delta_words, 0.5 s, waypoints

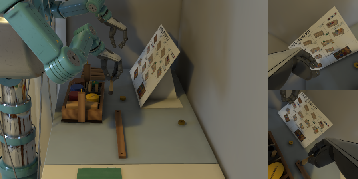R -62 631 1495, 3 100 3, 93 -4 36, 1, tips 15 39 124, 24 57 126, 6 54 125. L -46 586 1773, 0 100 0, -93 0 -37, 13, tips 15 -33 124, 24 -61 125, 6 -61 125. Base. Camera 800, 2 41 91, 100 -5 0

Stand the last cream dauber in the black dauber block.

R left 55 up 10 away 100 ccw 20 tipright 1 close 1t502511496i498492497m500496498 L near 1 close 1t500499499i500500501m500500500 B500500500
